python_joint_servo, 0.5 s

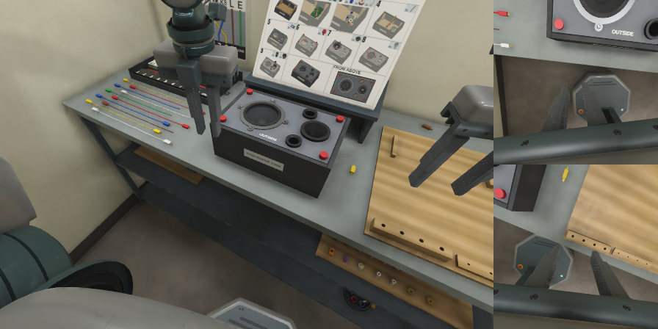R joints 128 46 -110 128 -65 81 69, 449 -211 1010, 1 1 -100, 10 -99 -1, 59. L joints 137 46 -121 129 118 -76 76, 441 228 1010, 0 0 -100, 10 -100 0, 25. Torso joints 603. Base. Camera 127 26 1323, 60 22 -77, 34 -94 0
right.servo_j([2.239, 0.805, -1.928, 2.226, -1.130, 1.415, 1.202])
right.gripper.move(0.059)
left.servo_j([2.388, 0.809, -2.118, 2.248, 2.055, -1.325, 1.324])
left.gripper.move(0.025)
torso.move(0.603)
base.move(0.000, 0.000, 0.000)

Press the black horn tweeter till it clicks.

right.servo_j([2.247, 0.835, -1.934, 2.247, -1.127, 1.430, 1.195])
left.servo_j([2.387, 0.808, -2.119, 2.248, 2.052, -1.325, 1.324])
